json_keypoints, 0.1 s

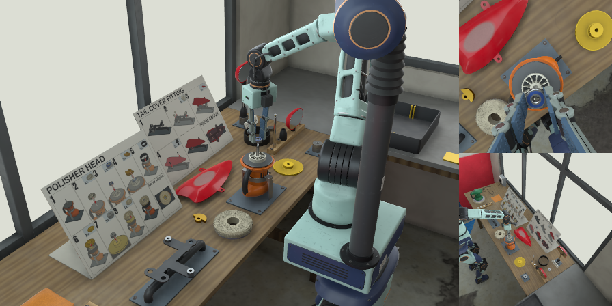R 426 -278 247, 5 -3 -100, -42 -91 1, 28. Base. Camera -335 1075 1093, 47 -72 -51, -84 -54 -1
{"arm": {"points": [420.9, -273.8, 366.8, 436.5, -255.7, 246.8, 416.3, -299.5, 247.2]}, "base": [0.0, 0.0, 0.000]}

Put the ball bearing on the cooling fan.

{"arm": {"points": [420.0, -272.4, 361.7, 433.6, -258.6, 241.7, 417.4, -293.8, 242.1]}, "base": [0.1, 0.0, 0.000]}
